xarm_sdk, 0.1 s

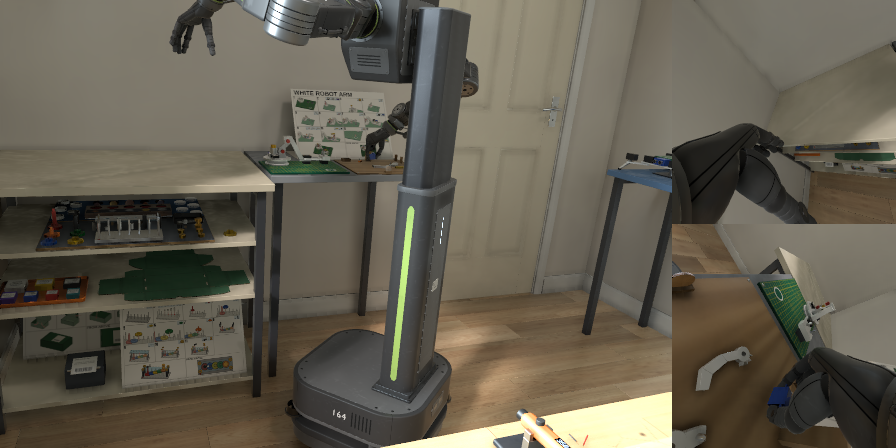R 304 -484 836, 25 -23 -94, 65 76 -1, 11, tips 13 22 104, 14 53 105, 6 38 53, -8 36 47, -18 35 43. L 379 401 1196, 0 0 -100, -100 0 0, 81, tips 13 10 103, 18 -89 104, 3 -90 105, -11 -90 102, -24 -88 86. Base. Camera -635 1472 1205, 46 -84 -29, -86 -50 6
right.set_servo_cartesian([303.6, -484.2, 836.2, -179.4, 19.6, 139.6])
right.set_gripper_position(111)
right.move_thumb(12.8, 22.2, 103.9)
right.move_index(13.9, 53.1, 105.2)
right.move_middle(5.9, 37.6, 52.8)
right.move_ring(-8.5, 36.0, 47.2)
right.move_little(-18.3, 35.1, 42.5)
left.set_servo_cartesian([379.0, 401.2, 1195.7, 179.9, -0.1, -90.1])
left.set_gripper_position(850)
left.move_thumb(12.6, 10.4, 103.3)
left.move_index(17.7, -89.1, 104.2)
left.move_middle(3.3, -89.6, 105.2)
left.move_ring(-10.5, -90.1, 102.1)
left.move_little(-23.6, -87.9, 85.7)
base.move(0.0, 0.0, 0.0)

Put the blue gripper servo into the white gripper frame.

right.set_servo_cartesian([316.6, -439.9, 841.9, -180.4, 19.6, 122.7])
right.set_gripper_position(0)
right.move_thumb(14.3, 33.7, 100.7)
right.move_index(15.3, 40.5, 101.2)
right.move_middle(5.9, 37.7, 52.7)
right.move_ring(-8.6, 36.2, 47.2)
right.move_little(-18.0, 35.1, 42.4)
left.set_servo_cartesian([379.0, 401.4, 1195.6, 179.9, -0.1, -90.1])
